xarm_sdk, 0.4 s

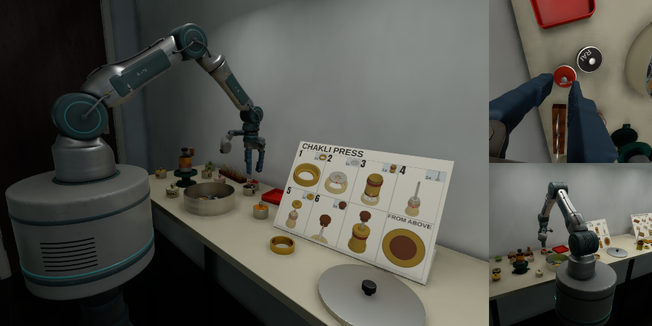R 303 -565 89, 0 1 -100, -14 99 1, 30. Base. Camera -799 -279 420, 94 -22 -25, -23 -97 1
arm.set_servo_cartesian([303.0, -565.2, 88.6, 179.6, 0.1, -172.1])
arm.set_gripper_position(283)
base.move(0.0, 0.0, 0.0)

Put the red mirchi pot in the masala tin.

arm.set_servo_cartesian([302.0, -567.5, 83.0, 179.9, 0.0, -172.0])
